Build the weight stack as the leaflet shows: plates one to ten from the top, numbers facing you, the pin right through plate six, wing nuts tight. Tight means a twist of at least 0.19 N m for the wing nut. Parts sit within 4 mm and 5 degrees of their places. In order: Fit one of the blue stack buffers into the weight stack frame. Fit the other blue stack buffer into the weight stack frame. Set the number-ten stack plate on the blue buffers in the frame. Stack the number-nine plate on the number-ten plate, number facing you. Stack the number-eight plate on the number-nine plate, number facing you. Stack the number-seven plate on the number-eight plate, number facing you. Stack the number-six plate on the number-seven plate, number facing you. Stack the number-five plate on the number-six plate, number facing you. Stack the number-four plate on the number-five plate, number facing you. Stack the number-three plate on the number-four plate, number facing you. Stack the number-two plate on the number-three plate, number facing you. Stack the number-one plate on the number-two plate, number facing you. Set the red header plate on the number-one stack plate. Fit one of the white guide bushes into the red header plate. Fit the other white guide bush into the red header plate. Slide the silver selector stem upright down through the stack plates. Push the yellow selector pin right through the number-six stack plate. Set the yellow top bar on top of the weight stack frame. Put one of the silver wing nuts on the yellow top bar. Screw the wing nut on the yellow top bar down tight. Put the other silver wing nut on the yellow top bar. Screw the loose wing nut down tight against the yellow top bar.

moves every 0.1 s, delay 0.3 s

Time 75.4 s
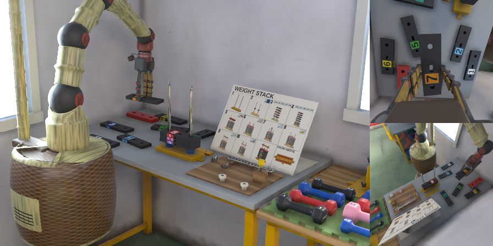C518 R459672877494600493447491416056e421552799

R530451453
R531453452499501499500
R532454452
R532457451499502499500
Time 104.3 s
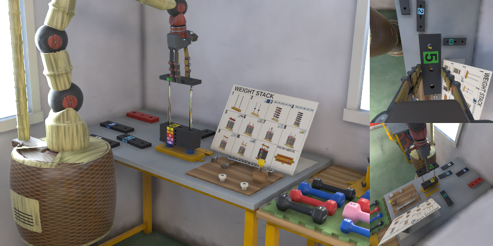C518 R502632798507600506566491574056e406534751

hold
hold
hold
R499499501501500500500
R499504503
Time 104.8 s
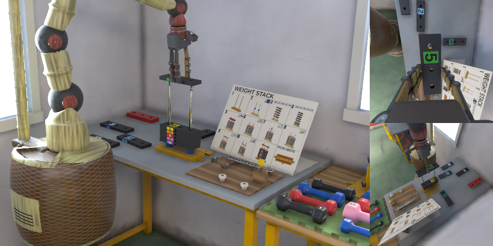C518 R502632798507600506566491574056e406534751

R498509502
R499510501
R499510499
R499513499
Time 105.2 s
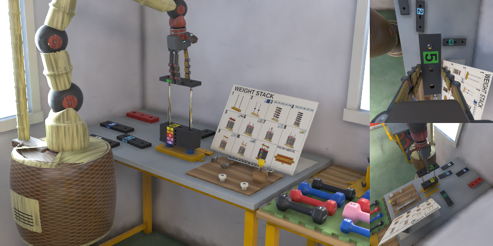C518 R502634799507600507566490574056e406534751

R498523499
R498535499
R499544500
R499548500
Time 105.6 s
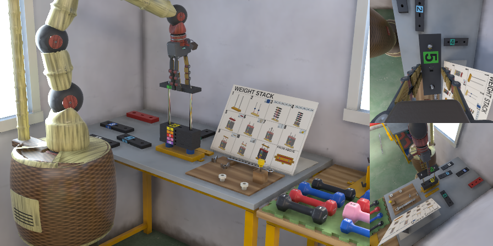C518 R502641799507600507566490574056e408535752

R499550499
R499548499
R498540499
R498530500
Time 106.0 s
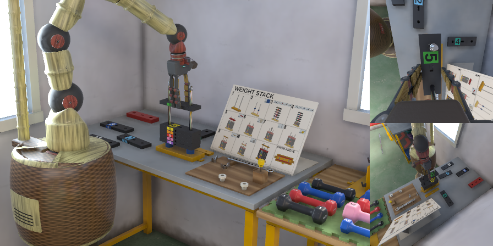C518 R502661799507600507566490574056e415538755

R499518500
R499509499
R499502499
hold
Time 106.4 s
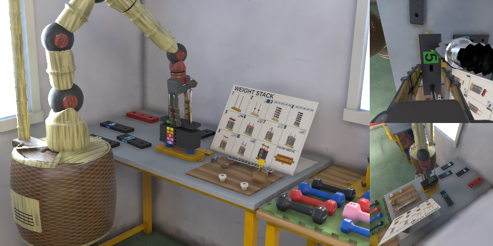C518 R502679799507600507566490574056e424542759

hold
R498499500500500499511
hold
hold
hold
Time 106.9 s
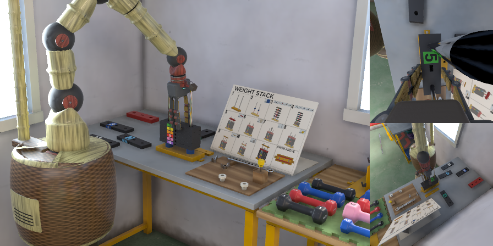C518 R502681799507600507566490574056e426543760

hold
hold
R499499499
hold
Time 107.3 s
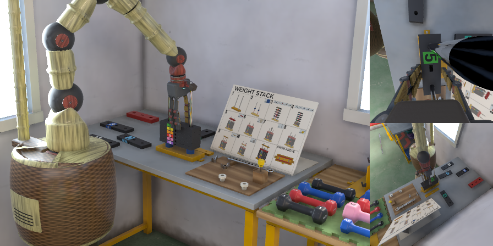C518 R502681799507600507566490574062e426543760

hold
R499487500
R501476501
R507471508
R515478518
